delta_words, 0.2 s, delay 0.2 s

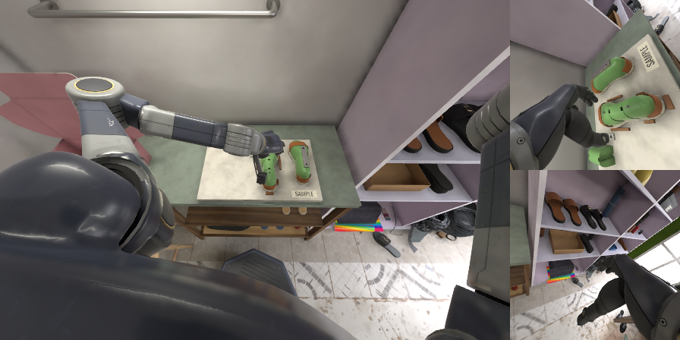R 505 322 -15, 0 100 10, 72 -7 69, 96, tips 15 -12 123, 21 106 124, 4 106 125, -13 107 122, -28 104 102. L 41 496 382, -15 92 37, -92 1 -38, 67, tips 15 -6 125, 24 -88 126, 6 -88 126, -10 -40 66, -21 -39 59. Base. Head 23 57. Camera 650, 0 84 54, 100 0 0

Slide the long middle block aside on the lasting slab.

R right 0 tipaway 0 L left 21 down 1 away 20 tipnear 8 ccw 31 tipright 5 open 1t500500500i500500500m500500500r500500500l500500499 B500500500 E500500
